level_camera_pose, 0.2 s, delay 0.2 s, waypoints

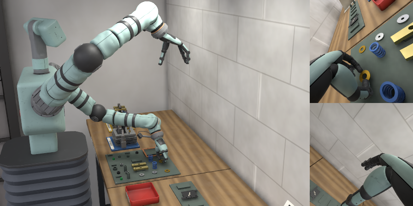R 61 292 1411, 0 100 0, 97 0 24, 81, tips 13 -10 103, 18 89 104, 3 90 105. L 12 861 1738, 0 100 0, -58 0 82, 11, tips 15 -22 91, 15 -54 92, 6 -38 54. Base. Camera 1756, -1 30 95, 100 3 0
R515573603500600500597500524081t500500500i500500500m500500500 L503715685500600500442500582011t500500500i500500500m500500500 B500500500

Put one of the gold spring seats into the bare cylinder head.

L498710693500600500442500582000t500494497i501508497
